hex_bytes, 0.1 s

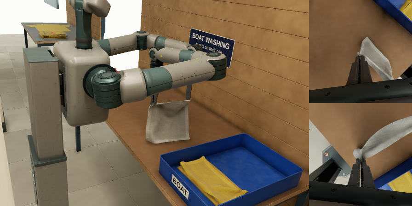R 41 570 1324, 0 100 -1, 96 0 -27, 5. L 235 570 1435, 1 100 0, -27 0 -96, 2. Base. Camera 1611, 3 40 92, 100 -8 0

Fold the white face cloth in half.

8447BC81B800800800F9E7BB7BB81A800800800FB9800800800
